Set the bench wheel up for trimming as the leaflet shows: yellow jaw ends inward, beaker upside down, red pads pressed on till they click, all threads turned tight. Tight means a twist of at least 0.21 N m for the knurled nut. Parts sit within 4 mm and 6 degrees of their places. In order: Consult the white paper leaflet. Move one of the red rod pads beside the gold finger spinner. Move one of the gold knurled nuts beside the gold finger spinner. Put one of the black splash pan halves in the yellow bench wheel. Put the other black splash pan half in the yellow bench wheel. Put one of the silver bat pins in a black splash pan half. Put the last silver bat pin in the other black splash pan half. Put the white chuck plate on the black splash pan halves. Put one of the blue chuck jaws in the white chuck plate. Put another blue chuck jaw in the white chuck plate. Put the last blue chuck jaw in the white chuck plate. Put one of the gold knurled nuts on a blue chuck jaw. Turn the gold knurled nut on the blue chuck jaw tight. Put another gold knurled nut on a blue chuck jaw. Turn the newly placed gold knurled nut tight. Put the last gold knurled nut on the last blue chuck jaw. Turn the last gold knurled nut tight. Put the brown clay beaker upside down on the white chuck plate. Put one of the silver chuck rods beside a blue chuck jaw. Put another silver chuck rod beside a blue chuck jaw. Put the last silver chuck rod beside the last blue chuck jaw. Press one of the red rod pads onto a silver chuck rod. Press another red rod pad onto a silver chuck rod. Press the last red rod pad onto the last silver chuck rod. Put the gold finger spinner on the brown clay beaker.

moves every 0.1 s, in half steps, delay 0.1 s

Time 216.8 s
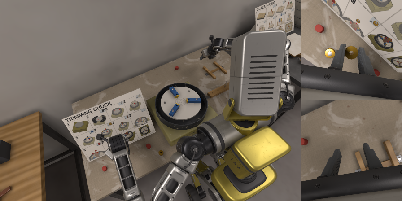C552 R576697489485583553596500528048e642638419 L434687322469593521557500582027e467667250

R565526587517504504500 L565456568502482500500e434456565
R567528586517504504500 L572460562502484498500
R565526587517506504500 L579462555500484498500
R563526587517506504500 L587464548500484500500
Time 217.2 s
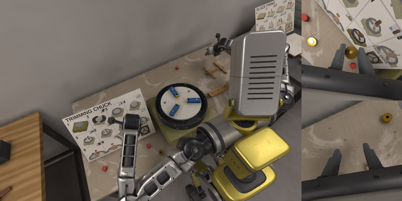C552 R590703508485576563597499524048e644645420 L449678336467593517546500589027e454656265

R563526587517504504500 L592466543500486500500
R563526585517504506500 L594468539500486498500
R559524583517504504500 L589468537500486498500
R547520567514504502500 L589468537500486498500e490418612
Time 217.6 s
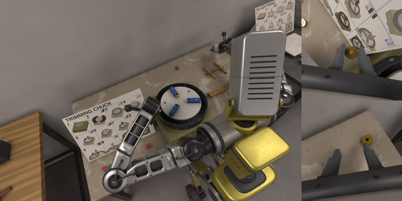C552 R604708526485568572598500521048e638655422 L468671345464592513537501593027e446642287

R525510535 L594466541500486498500e508400612
R507502511 L596464540502486498500e531386599
L596466540502484498500e551380586
L596466540500484498500e571378572
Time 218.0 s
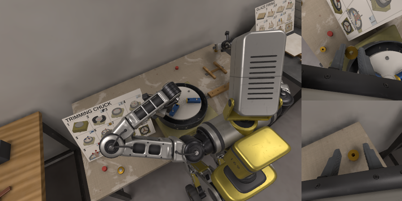C552 R609710532486564575598499519048e634658423 L488664353463592510527500596027e451619308

L596466540500484498500e579394569
L587474537502486498500e572426563
L566494530502490498500e553458554
R498500500 L543516521502494498500e533482540
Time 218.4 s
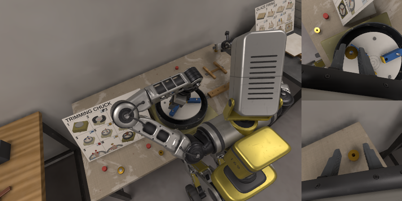C552 R609710532486564575598499519048e634659423 L506658361462592506516500599027e466602322

L522538511e512498529
L507544505e501508520
L500526502500500498500e497506508
L500508500
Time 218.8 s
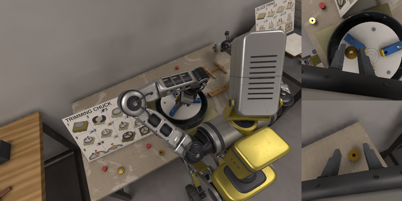C552 R609710532486564575598499519048e634659423 L510665363462592505515500599027e468603327

hold
hold
L484504502
L470508506
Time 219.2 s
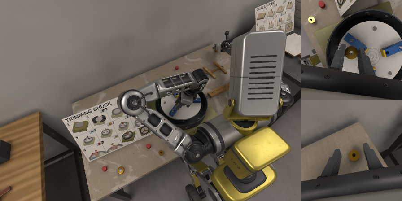C552 R609710532486564575598500519048e634659423 L509666363463593505515500599027e467603326

L468516504
L478522503
L490528501
L496530500
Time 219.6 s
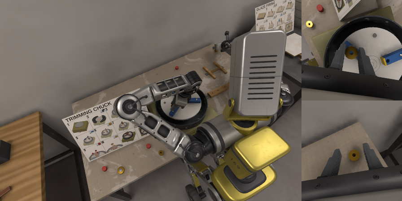C552 R609710532486564575598499519048e634659423 L505670364463593505515500599027e463607325

L500520500
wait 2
L500500500
hold
L500504500
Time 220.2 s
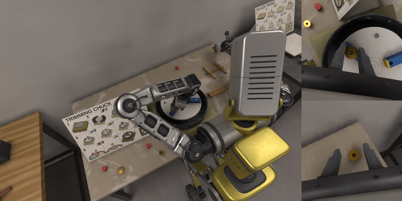C552 R609710532486564575598499519048e634658423 L504673364463593505515500599027e463608326

L500508500
L500510500
L500510500
L500510500
